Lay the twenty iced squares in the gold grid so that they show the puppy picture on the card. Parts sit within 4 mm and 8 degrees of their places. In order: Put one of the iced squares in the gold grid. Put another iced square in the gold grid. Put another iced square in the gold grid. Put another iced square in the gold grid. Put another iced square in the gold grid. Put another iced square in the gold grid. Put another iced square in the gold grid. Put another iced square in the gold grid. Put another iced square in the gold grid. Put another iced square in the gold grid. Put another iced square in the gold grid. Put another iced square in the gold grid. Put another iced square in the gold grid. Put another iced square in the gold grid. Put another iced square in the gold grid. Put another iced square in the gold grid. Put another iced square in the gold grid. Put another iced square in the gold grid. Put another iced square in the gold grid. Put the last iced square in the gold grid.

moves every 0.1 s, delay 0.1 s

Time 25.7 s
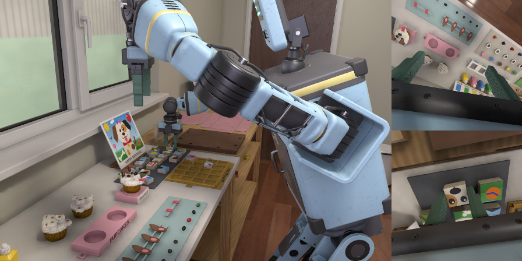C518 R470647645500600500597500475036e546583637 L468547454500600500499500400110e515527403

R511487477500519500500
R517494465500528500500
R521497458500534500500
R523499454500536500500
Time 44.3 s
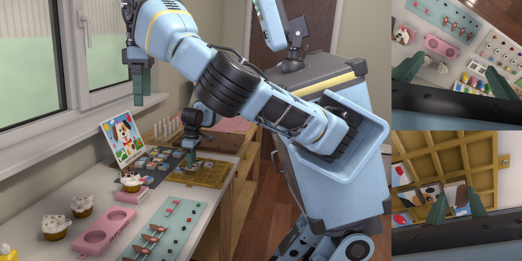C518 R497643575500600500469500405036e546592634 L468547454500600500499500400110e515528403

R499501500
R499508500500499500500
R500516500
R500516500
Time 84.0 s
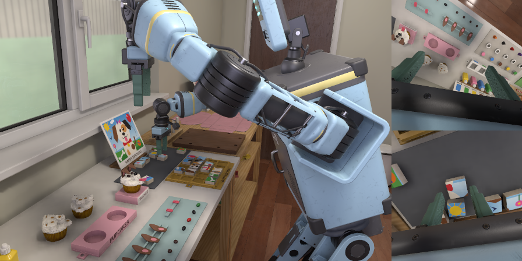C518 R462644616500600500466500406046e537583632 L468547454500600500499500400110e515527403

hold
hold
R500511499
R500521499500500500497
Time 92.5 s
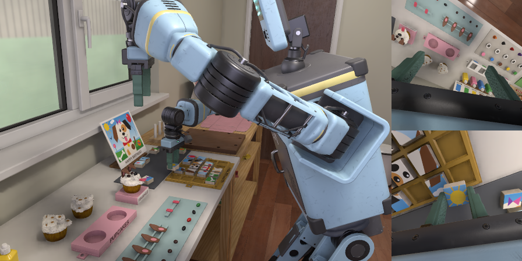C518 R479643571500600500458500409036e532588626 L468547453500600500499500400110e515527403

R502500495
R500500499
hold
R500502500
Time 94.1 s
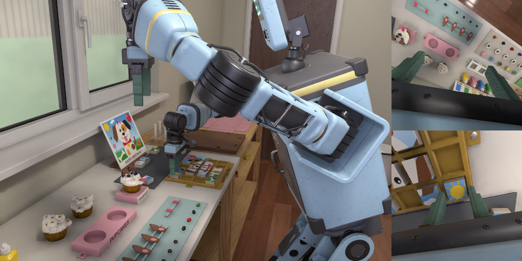C518 R478645566500600500469500405040e530590623 L468547454500600500499500400110e515527403

R455493490500498500500
R442498487500497500500e465496464
R440501486500497500500e464494458
R442502487501497500500e467493454
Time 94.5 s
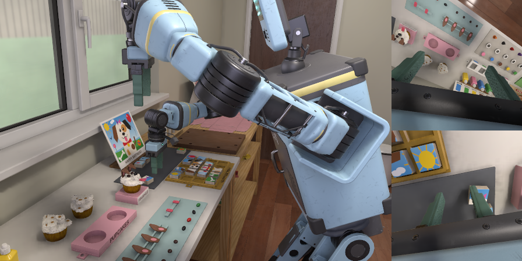C518 R459643561501600500473500404046e520589613 L468547454500600500499500400110e515527403

R452502489501498501500
R463502492500498501500
R478502496500499501500
hold
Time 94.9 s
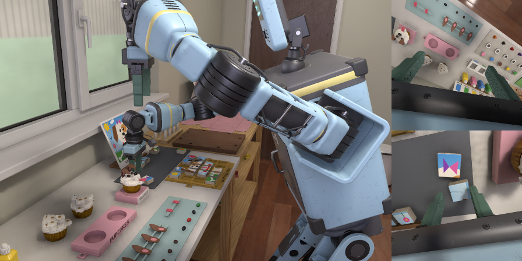C518 R440644556501600500476500403046e508586593 L468547453500600500499500400110e515527403

hold
R500500500
R499501500
R499510499
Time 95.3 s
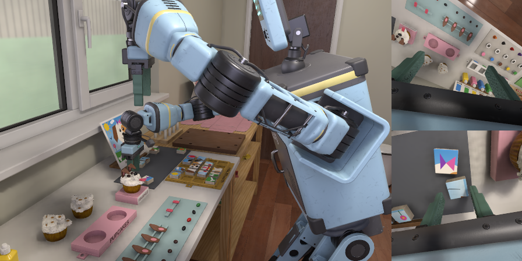C518 R440644556500600500476500403046e508586593 L468547454500600500499500400110e515527403

R499519499500500500497
R500518499
R500509500500500500497
hold
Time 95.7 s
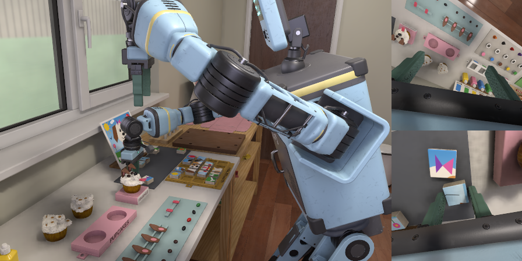C518 R440650556500600500475500403041e508588591 L468547454500600500499500400110e515527403

R500500500500500500497
hold
R500500500500500500497
hold
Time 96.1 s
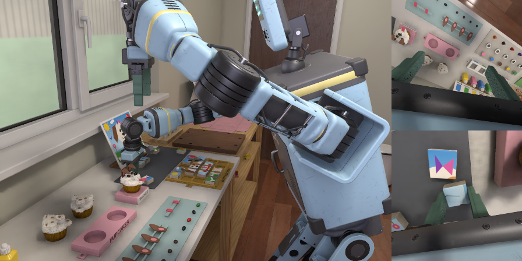C518 R440650556500600500475500403037e508589591 L468547454500600500499500400110e515527403

R500499500
R500491500
R500481501500499500500
R509480506500495500500
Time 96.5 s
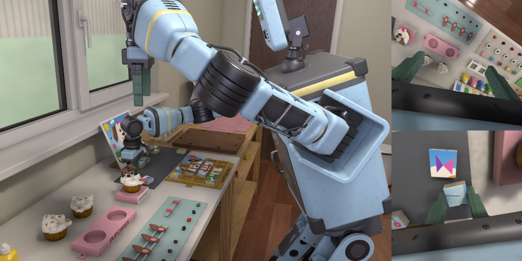C518 R440646556500600500476500403036e508587592 L468547454500600500499500400110e515527403

R521486513500489500500
R535493521500482500500e522498544
R546497528500476500500
R553500531500473499500
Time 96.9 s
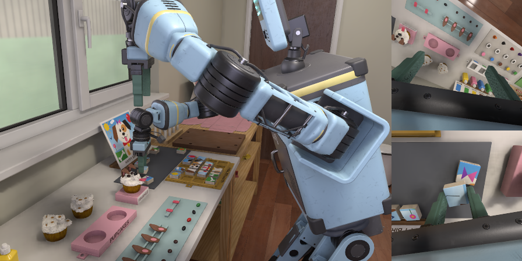C518 R453642565499600500501500400036e516586610 L468547454500600500499500400110e515527403

R554500532500472499500
R555500533499471499500
R555500532499471499500
R555501533500471499500
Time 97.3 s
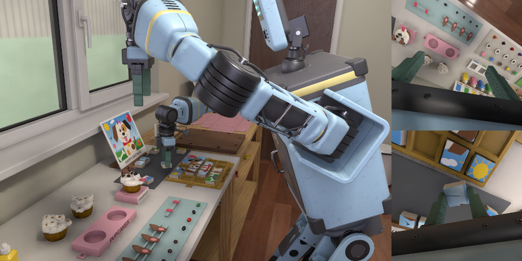C518 R477642580499600500543500410036e535584630 L468547454500600500499500400110e515527403

R555501533500471499500
R555500533500471499500
R555500533500471499500
R554501532500472499500
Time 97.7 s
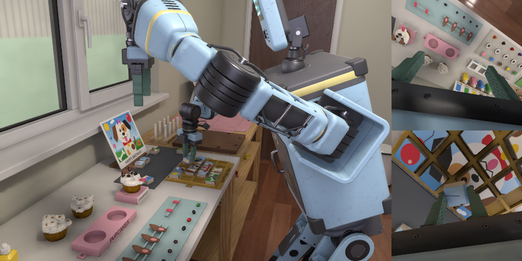C518 R500642595499600500577501437036e558575644 L468547454500600500499500400110e515527403

R552502531500473499500
R544502526500476499500
R533502519500482499500
R519502511500490499500
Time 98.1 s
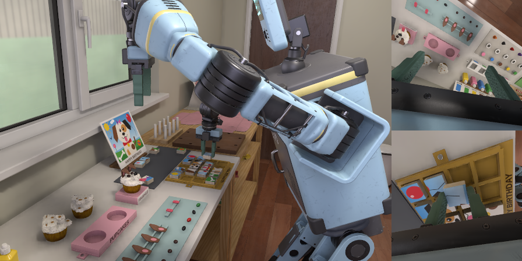C518 R519643606500600500594500467036e578564649 L468547454500600500499500400110e515527403

hold
R500500501
hold
R500500500
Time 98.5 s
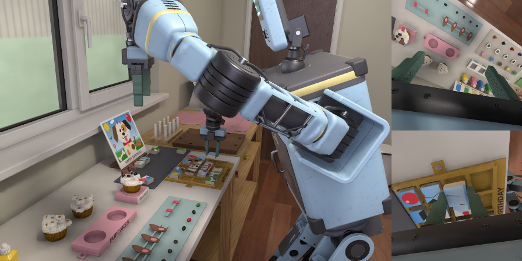C518 R521643608500600500595500470036e580562649 L468547454500600500499500400110e515527403

R500507500
R500516500
R500517500
R500512500
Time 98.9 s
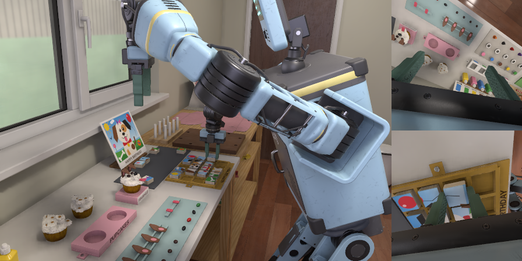C518 R521648608500600500595500469036e579563649 L468547454500600500499500400110e515527403

R500507500
R500503500500500500504
hold
hold
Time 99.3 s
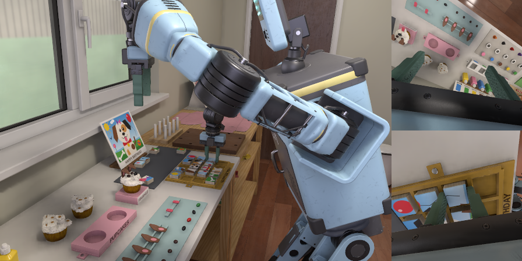C518 R521650608500600500595500469041e578565649 L468547454500600500499500400110e515527403

R500493500
R499483501
R490481504500506500500
R479485509501514500505
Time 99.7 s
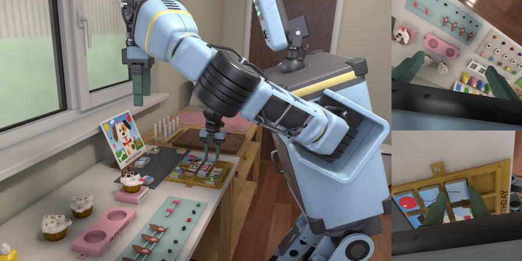C518 R519645608500600500594500466041e579563649 L468547453500600500499500400110e515527403

R465492515501522500500
R455498521501529500500
R448500523501534499500e466517495
R446500524501535499500e461516492
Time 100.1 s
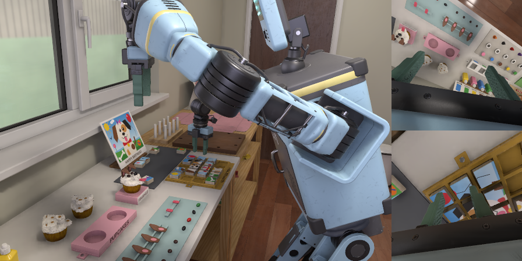C518 R501643616501600501573500431046e568570647 L468547454500600500499500400110e515527403

R445500524502535499500
R447501525502535499500
R446500525501536500500
R447500524501535500500
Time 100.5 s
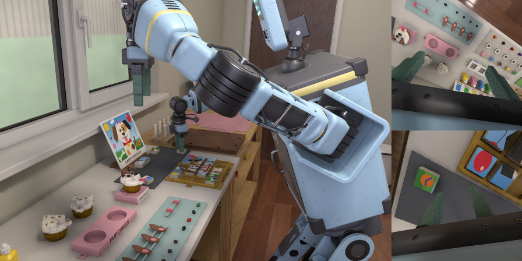C518 R477642626504600500528499404046e549577641 L468547454500600500499500400110e515527403

R451501522501532499500
R458502519502527499500
R462502518502524500500
R468502515501521500500
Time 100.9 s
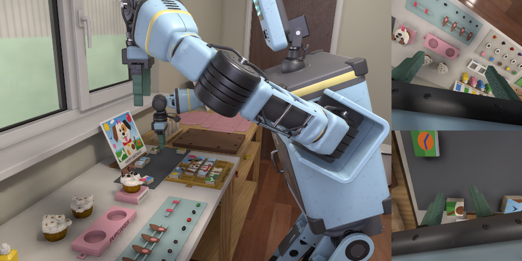C518 R458643634506600499485500401046e531580628 L468547454500600500499500400110e515527403

R474502513501517500500
R485502507501509500500
hold
hold
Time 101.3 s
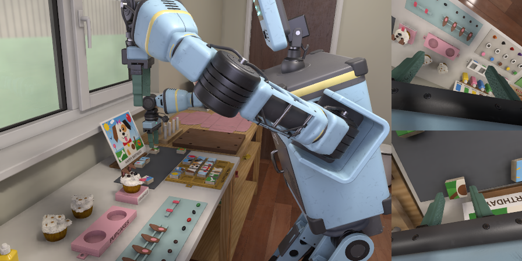C518 R450643637506600498469500405046e521580619 L468547453500600500499500400110e515527403

hold
hold
R500512500
R501522500500501500497
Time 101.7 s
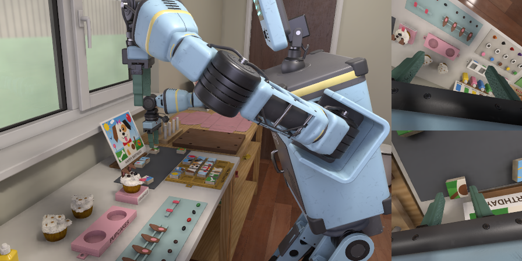C518 R450645637506600498469500405046e521581618 L468547453500600500499500400110e515527403

R501518500
R499507500500500501497
R500502500
R501501500500500500497
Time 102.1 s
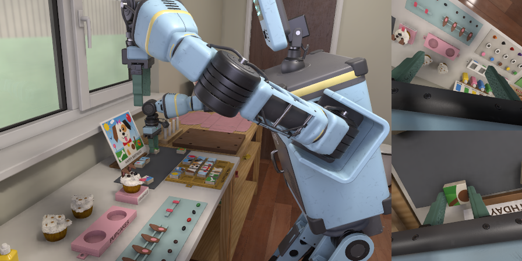C518 R451650637505600498468500405040e521583617 L468547454500600500499500400110e515527403

hold
R500498500
R500490500500500500497
R501481499e505489510
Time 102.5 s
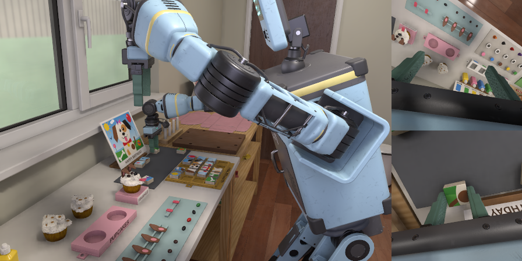C518 R451648637505600498468500405037e521582618 L468547454500600500499500400110e515527403

R509480493
R520486488
R530494483
R535498479
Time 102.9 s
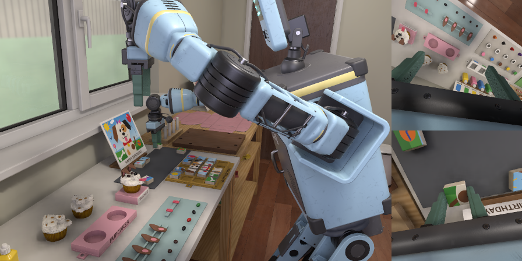C518 R458642632505600499469500405036e532580629 L468547454500600500499500400110e515527403

R540499475
R546500471
R550500469
R552500469499499500500
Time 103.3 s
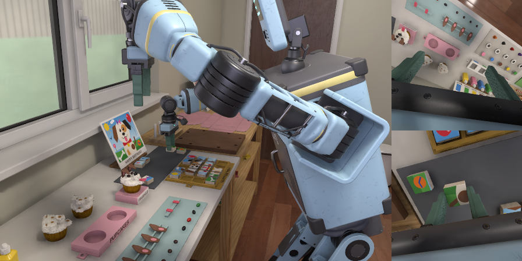C518 R475642623506600499469501405036e545579638 L468547454500600500499500400110e515527403

R551500469
R551500468
R551500468
R552500468
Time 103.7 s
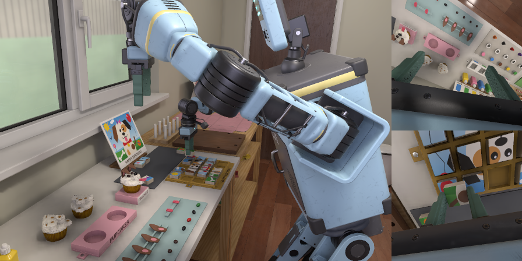C518 R501642608505600499469501405036e563573646 L468547454500600500499500400110e515527403

R551500468
R550501468
R546502472499500500500
R536503478
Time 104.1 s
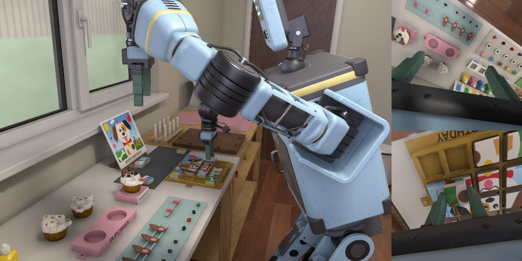C518 R522643596505600499469501405036e573568648 L468547453500600500499500400110e515527403

R524503485
R511502492
hold
R500500500
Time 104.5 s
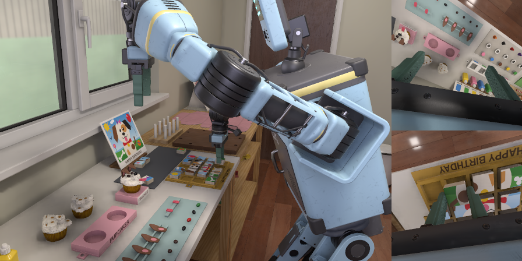C518 R529644592505600499469500405036e574567648 L468547454500600500499500400110e515527403

hold
R500503500
R500510500
R501516500500499500500
R500515500
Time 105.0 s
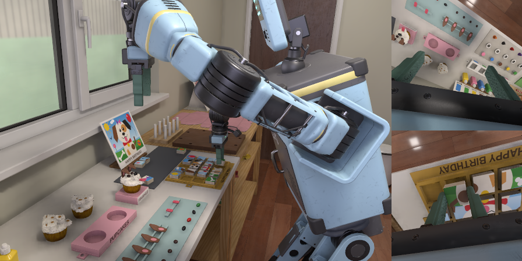C518 R529646592506600499470500405036e573569648 L468547453500600500499500400110e515527403

R500510500
R500505500
R500502500500500500504
hold
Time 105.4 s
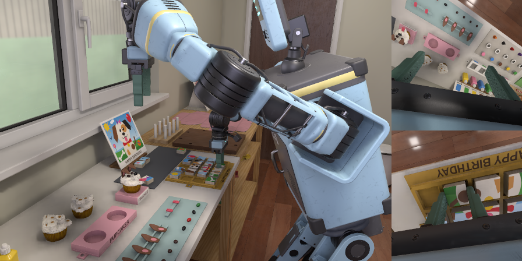C518 R529650592506600499470500405036e573570648 L468547454500600500499500400110e515527403

R500496500
R500487500
R497481504
R489483513
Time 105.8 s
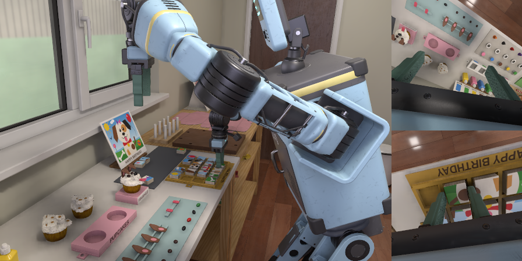C518 R529647592505600499470500405040e574568648 L468547454500600500499500400110e515527403

R479489524500500500506
R469495534
R462499541
R460501544
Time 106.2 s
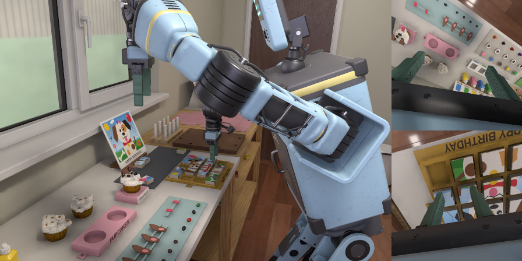C518 R518642603505600498470500405046e574567648 L468547454500600500499500400110e515527403

R459501545
R459500545e481507497
R460500545501499500500e478508496
R460501544e474510494
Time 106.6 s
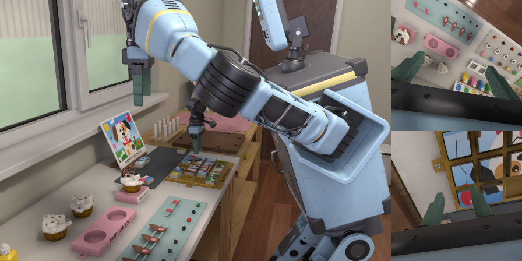C518 R500642622505600498470499404046e566570647 L468547454500600500499500400110e515527403

R464503540
R471503533501500500500
R481503522
R491501510
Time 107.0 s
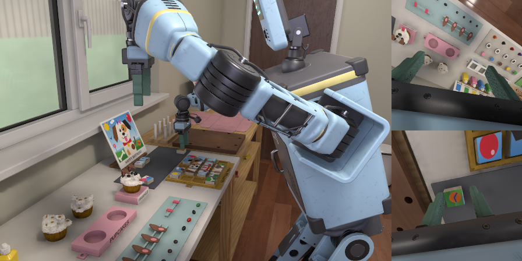C518 R486643637506600498471499404046e558574644 L468547454500600500499500400110e515527403

hold
hold
R499512499
R499522499500500500497
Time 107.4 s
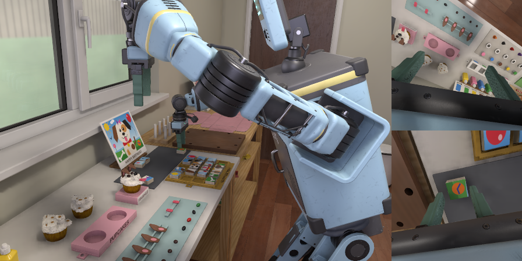C518 R484644639505600498471500404046e556575643 L468547453500600500499500400110e515527403

R500518499500500500496
R500507500500500500497
hold
R500500500500500500497
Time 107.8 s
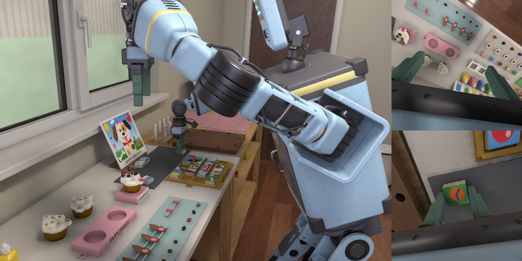C518 R484650639506600498471500404040e555577643 L468547454500600500499500400110e515527403

R500500500
R500500500500500500497
hold
R500498500
R500489500
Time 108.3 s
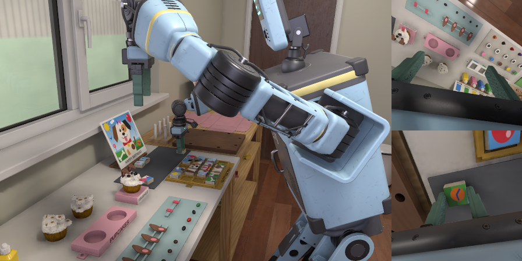C518 R484650639506600498471500404036e555577643 L468547454500600500499500400110e515527403

R501480499500502500500
R509481493500509500500
R520486485500518500500
R531493477500529500500
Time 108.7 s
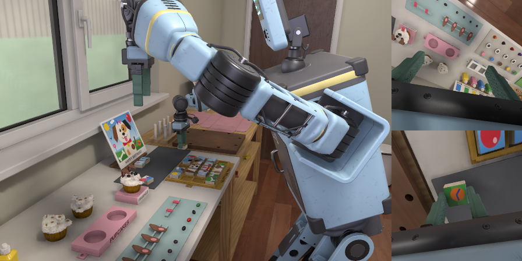C518 R488642636506600498458500409036e560573645 L468547454500600500499500400110e515527403

R539498471500537501500
R544500467500541501500
R545500466499542500500
R545500465499543500500
